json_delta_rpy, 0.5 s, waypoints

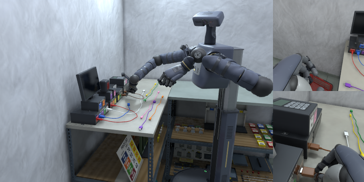R 580 -365 38, 45 -21 -87, -41 -91 0, 0, tips 10 43 124, 16 57 127, 6 45 63, -10 43 56, -22 42 51. L 398 359 310, 17 -47 -86, -94 -34 0, 15, tips 17 -26 106, 17 -68 108, 7 -44 74, -10 -40 66, -21 -39 60. Base. Camera 638 1543 636, -7 -96 -29, -100 7 0

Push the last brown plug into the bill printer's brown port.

{"right": {"position": {"x": 20.3, "y": -0.9, "z": 0.0}, "rotation": {"roll": 0.1, "pitch": -0.4, "yaw": 0.5}, "thumb": {"thumb_x": 7.8, "thumb_y": 23.9, "thumb_z": -10.9}, "index": {"index_x": 5.9, "index_y": -30.5, "index_z": -13.9}, "middle": {"middle_x": 0.0, "middle_y": -0.5, "middle_z": 0.2}, "ring": {"ring_x": -0.1, "ring_y": 0.4, "ring_z": -0.3}, "little": {"little_x": 0.3, "little_y": 0.1, "little_z": 0.2}}, "left": {"position": {"x": -4.2, "y": 0.9, "z": 1.2}, "rotation": {"roll": 0.0, "pitch": -0.2, "yaw": 0.0}, "thumb": {"thumb_x": -0.1, "thumb_y": 0.1, "thumb_z": 0.0}, "index": {"index_x": -0.2, "index_y": 0.0, "index_z": -0.1}, "middle": {"middle_x": 0.0, "middle_y": 0.0, "middle_z": 0.1}, "ring": {"ring_x": 0.0, "ring_y": 0.4, "ring_z": -0.3}, "little": {"little_x": 0.2, "little_y": 0.0, "little_z": 0.1}}, "base": {"forward": -0.5, "left": 0.0, "turn_left": -0.1}}
